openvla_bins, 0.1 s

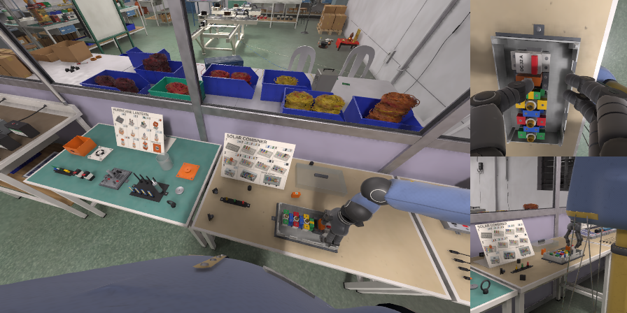R 435 354 757, 1 63 78, -24 76 -61, 51, tips 0 -37 177, 15 37 178, -15 37 179. Base. Camera 906, 0 -64 -77

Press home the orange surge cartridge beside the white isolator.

127 117 123 128 130 130 121 128 126 128 128 130 128 128 130 128 128 128 128
